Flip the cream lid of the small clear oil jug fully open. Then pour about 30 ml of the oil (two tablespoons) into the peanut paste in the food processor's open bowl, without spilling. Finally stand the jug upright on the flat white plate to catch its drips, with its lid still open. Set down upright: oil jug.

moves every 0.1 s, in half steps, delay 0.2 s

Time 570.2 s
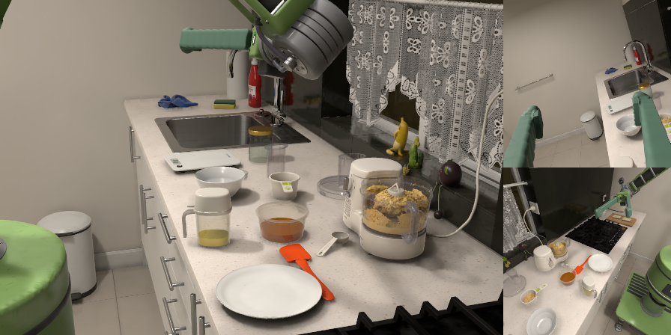C518 R489528515466515593592524530140e441456438

hold
R498502501499498496500
R498504504497494487500
R495510510494488471500
R495516515491482455496
R491522521489472441500
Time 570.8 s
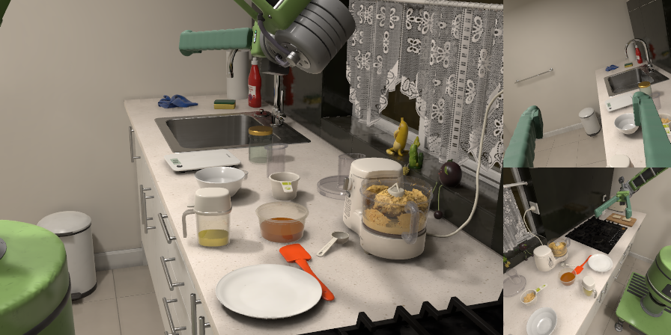C518 R489529516464519591593517533140e441456439

R490526525489462428496
R489530528488454421500
R488532526489450423494
R488532526490446427500
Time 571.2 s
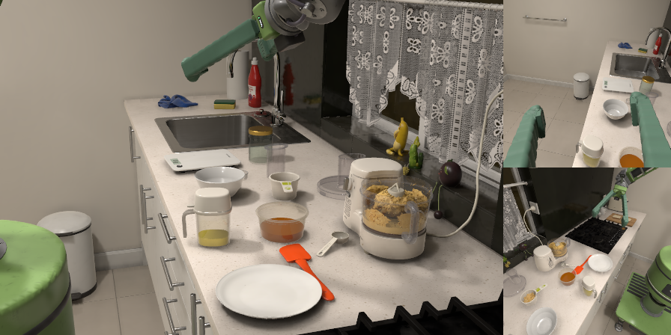C518 R487534520459545579581478554132e437454443

R489534528492442428492
R489536528493438430500
R489536528494434434491
R491538526493430440500
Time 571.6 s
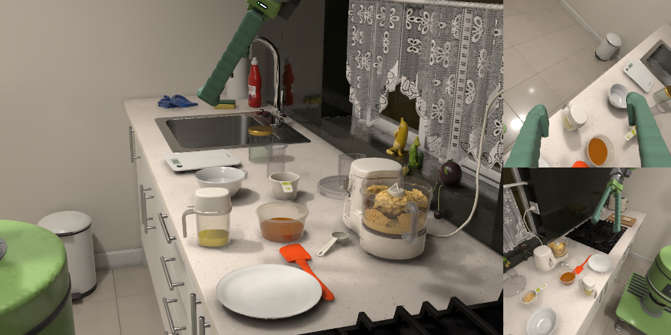C518 R484542526462573558528450582120e430451450

R491542529492428444492
R489544528491426447500
R489544528491422450493
R491546526492420454500
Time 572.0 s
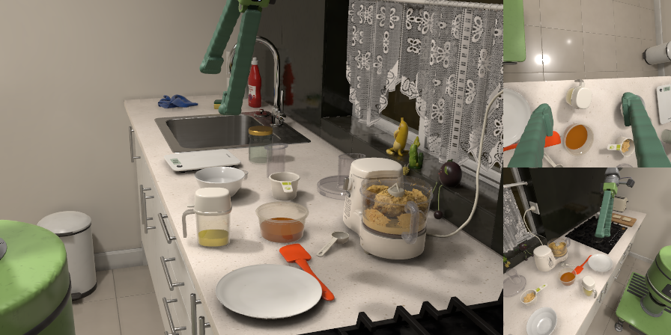C518 R482551533474590535460457581108e424450457

R491550529491418458495
R489552528488418461500
R491552529487416464500
R492554528486414468500
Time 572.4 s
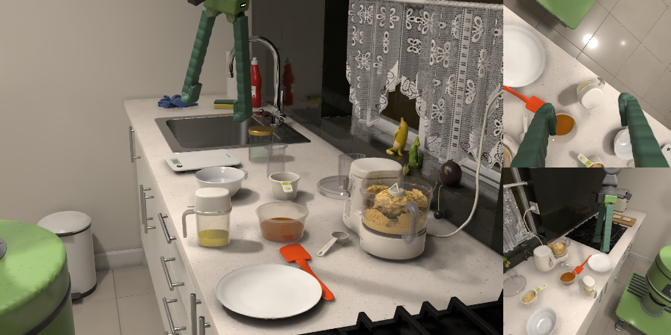C518 R480561539490598517410484540099e420450463

R492556528485414470500
R491558529484414472500
R489560528481414474497
R491560529481412477497
